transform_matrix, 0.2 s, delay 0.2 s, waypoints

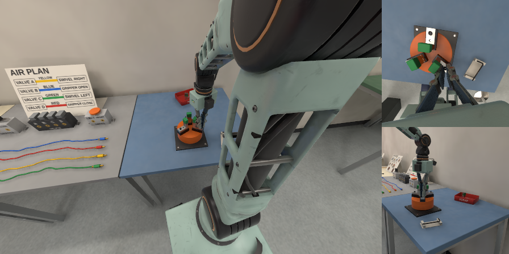R 383 -80 944, 0 0 -100, 22 -97 0, 8. Base. Camera -5 109 1390, 64 -22 -74, -33 -94 0
matrix: 0.975 0.223 -0.001 0.383 0.223 -0.975 -0.001 -0.080 -0.002 0.001 -1.000 0.944; gripper: 0.008
base: 0.000 0.000 0.000

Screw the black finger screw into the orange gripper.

matrix: 0.861 0.509 -0.001 0.383 0.509 -0.861 -0.002 -0.080 -0.002 0.001 -1.000 0.944; gripper: 0.014
